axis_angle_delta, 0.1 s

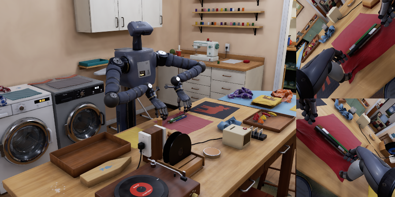R 372 -83 35, -1 0 -100, 98 17 -1, 44, tips 15 17 124, 21 76 126, 4 76 125, -13 76 121, -27 78 109. L 381 132 34, -1 0 -100, -98 17 1, 46, tips 14 -16 124, 22 -78 126, 3 -76 126, -13 -76 122, -28 -79 109. Base. Camera 1618 -1371 734, -70 65 -30, 69 73 -2

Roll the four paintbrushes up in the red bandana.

right position: 0.0 0.0 -0.4; gripper: 4.4; thumb: 0.0 -0.1 0.0; index: 0.0 0.0 0.0; middle: 0.0 0.0 0.0; ring: 0.0 0.0 0.0; little: 0.0 0.1 0.0
left position: 0.0 0.0 -0.3; gripper: 4.5; thumb: 0.0 0.0 0.0; index: 0.0 0.1 0.0; middle: 0.0 0.0 0.0; ring: 0.0 0.0 0.0; little: 0.0 0.0 0.0
base: 0.0 0.0 0.0
